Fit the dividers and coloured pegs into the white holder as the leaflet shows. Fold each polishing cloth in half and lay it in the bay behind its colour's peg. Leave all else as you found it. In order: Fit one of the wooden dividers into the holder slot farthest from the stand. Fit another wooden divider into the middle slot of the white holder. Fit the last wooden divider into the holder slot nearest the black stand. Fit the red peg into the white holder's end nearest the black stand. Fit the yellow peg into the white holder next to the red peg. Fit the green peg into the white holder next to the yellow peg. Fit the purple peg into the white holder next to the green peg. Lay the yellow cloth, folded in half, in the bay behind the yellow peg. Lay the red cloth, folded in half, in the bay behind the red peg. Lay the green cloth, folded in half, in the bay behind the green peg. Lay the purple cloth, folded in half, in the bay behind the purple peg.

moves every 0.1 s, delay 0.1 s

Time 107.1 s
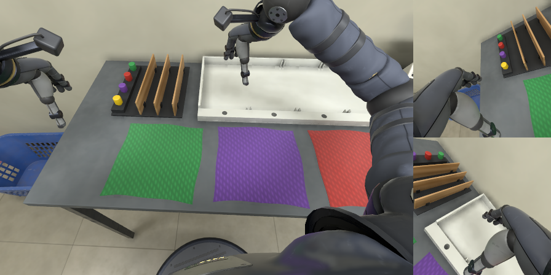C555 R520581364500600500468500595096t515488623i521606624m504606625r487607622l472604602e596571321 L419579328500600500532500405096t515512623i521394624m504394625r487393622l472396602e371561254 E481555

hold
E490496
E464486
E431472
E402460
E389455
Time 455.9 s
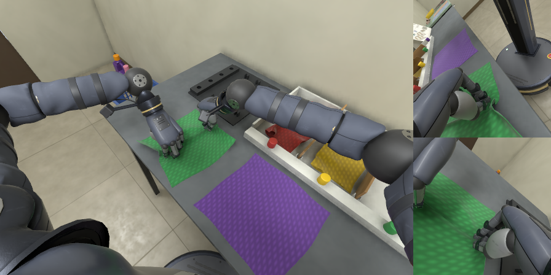C552 R501626361499600501436499577000t516535625i522547625m505547625r487547622l472549610e580570293 L470626332501600499436501577000t513455622i522452625m504444624r487452622l473450609e392566313 E520552

R500491500 L500491500r500501500
R500489499 L500490499
R500489500 L500489500i499511496
R500487500 L501487500t505490496m500503499
R500488500 L501487500
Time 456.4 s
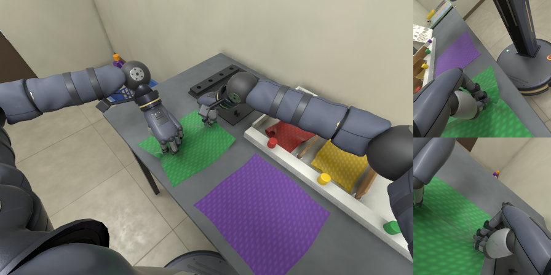C552 R501621361499600501436499577000t516535625i523547625m505547625r487547622l472549610e581568293 L470621332501600499436501577000t512455622i522452625m504444624r487453622l473451609e391565312 E520552

R500492500 L500492500t504490496m500504499
hold
hold
hold
Lt504490496
hold
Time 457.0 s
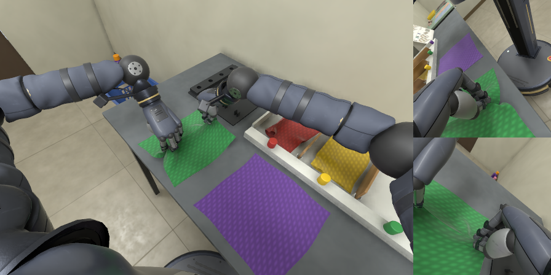C552 R501618361499600501436499577000t516535625i523547625m505547625r487547622l472549610e581566294 L470618332501600499436501577000t512454622i522453625m504446624r487453622l473451609e391564312 E520552

hold
R501497500 L500497499
R501494500e499493502 L500494499
R500488500 L500489500
R500484499 L500484500
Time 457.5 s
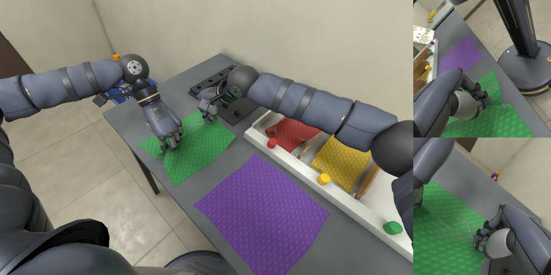C552 R501617361499600501436499577000t516535625i523547625m505547625r487547622l472549610e581566294 L470617332501600499436501577000t512454622i522453625m504446624r487453622l473451609e391564312 E520552

R500482499 L500482500
R500481500 L500481500
R500481500 L500481500t504494498i498504498m501501499r500496500l500497500
R500480500 L500480500t503502501i498499500m500499500
R500480500 L500480500t503504501i499499500l500497500
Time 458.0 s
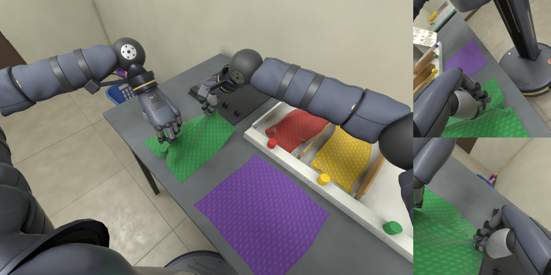C552 R501607361499600501436499577000t516535625i523547625m505547625r487547622l472549610e581561294 L470607332501600499436501577000t512454622i522452625m504445624r487452622l473449609e390562312 E520552

R500481500 L500481500t502503501
R500482500 L501482499
R500483500 L501483500
R500487500 L500487500
R500492500 L500492500i500501500
